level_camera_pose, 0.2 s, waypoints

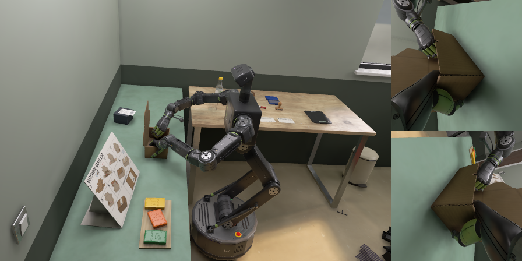R -172 1106 1793, -56 83 -2, 1 -1 -100, 8, tips 12 33 123, 21 56 123, 4 57 124, -12 58 121, -27 59 109. L -171 1111 1567, -55 83 -6, 8 -2 -100, 4, tips 14 -32 124, 21 -51 124, 3 -52 125, -12 -52 122, -28 -52 109. Base. Camera 1130, 5 50 86, 100 -9 0
R457777698444583498501499400008t500500500i500500500m500500500r500500500l500500500 L457778642445583494508498400004t500500500i500500500m500500500r500500500l500500500 B500500500

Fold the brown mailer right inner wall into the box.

R457781699443582499501499400007t502503499m500501500r500501500l500501500 L457780642444583494508498400000t503478493i500506497m502506497r501503499l501501499
